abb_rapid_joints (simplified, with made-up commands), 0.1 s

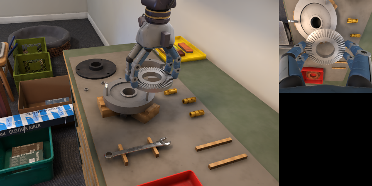R joints -14 24 90 0 66 9, 864 141 155, 0 0 -100, 100 10 0, 104, tips 19 -60 148, 18 59 147, -18 59 147, -18 -61 147. Torso joints 293. Base. Camera 617 -377 483, 31 77 -56, 94 -35 4
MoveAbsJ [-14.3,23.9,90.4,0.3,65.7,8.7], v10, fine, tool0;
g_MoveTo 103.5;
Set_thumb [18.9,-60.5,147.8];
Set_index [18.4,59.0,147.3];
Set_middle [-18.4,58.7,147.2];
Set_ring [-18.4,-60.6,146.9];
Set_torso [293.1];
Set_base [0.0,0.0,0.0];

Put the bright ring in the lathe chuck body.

MoveAbsJ [-18.8,22.2,91.9,0.3,65.9,15.6], v300, fine, tool0;
g_MoveTo 88.7;
Set_thumb [18.5,-36.8,148.9];
Set_index [19.4,21.0,146.3];
Set_middle [-18.4,19.6,145.6];
Set_ring [-17.4,-18.6,145.7];
